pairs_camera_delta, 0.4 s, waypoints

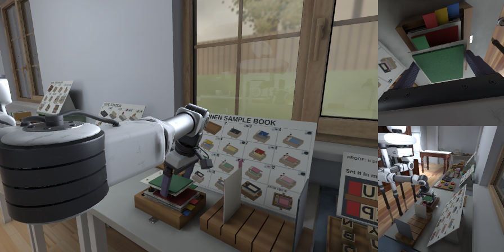R -39 178 622, -24 89 38, -58 19 -79, 100. Base. Camera 392, -1 -98 -21

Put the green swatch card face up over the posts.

position x=+12 y=+4 z=-7 rotation rx=-0.2 ry=-0.3 rz=+0.2 grip=-4 | base forward=+0 left=+0 turn_left=+0.0
